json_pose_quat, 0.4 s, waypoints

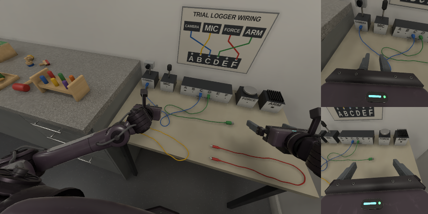R 509 -257 196, 82 14 -56, 17 -99 1, 110. L 539 193 119, 83 10 -55, 12 -99 0, 29. Base. Head 17 47. Camera 129 24 595, 65 20 -73, 30 -95 0
{"right": {"position": [0.509, -0.257, 0.196], "rotation": [0.038, -0.879, -0.077, -0.469], "gripper": 0.110}, "left": {"position": [0.539, 0.193, 0.119], "rotation": [0.029, -0.879, -0.053, -0.473], "gripper": 0.029}, "base": [0.000, 0.000, 0.000], "head": [0.304, 0.823]}

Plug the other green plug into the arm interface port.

{"right": {"position": [0.511, -0.255, 0.194], "rotation": [0.032, -0.880, -0.066, -0.469], "gripper": 0.106}, "left": {"rotation": [0.029, -0.879, -0.053, -0.472]}, "head": [0.302, 0.824]}
